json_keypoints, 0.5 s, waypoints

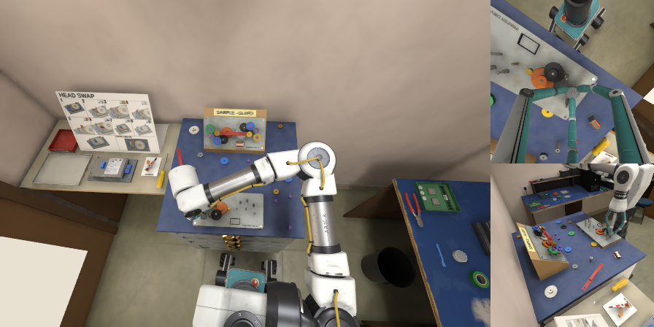R 329 212 59, 0 0 -100, -13 99 0, 21, tips 0 -16 199, 15 9 199, -15 9 199. Base. Camera 111 7 907, 47 6 -88, 13 -99 0
{"arm": {"points": [329.4, 212.3, 179.4, 331.9, 191.6, 59.5, 326.4, 232.4, 59.3], "thumb": [0.0, -15.8, 199.3], "index": [15.0, 9.3, 199.1], "middle": [-15.2, 8.8, 199.2]}, "base": [0.0, 0.0, 0.000]}

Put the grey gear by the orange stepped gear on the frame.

{"arm": {"points": [329.3, 212.3, 172.7, 330.9, 198.8, 52.8, 327.4, 225.0, 52.7], "thumb": [0.0, -8.7, 197.3], "index": [4.1, 3.3, 195.1], "middle": [-4.2, 2.8, 195.2]}}
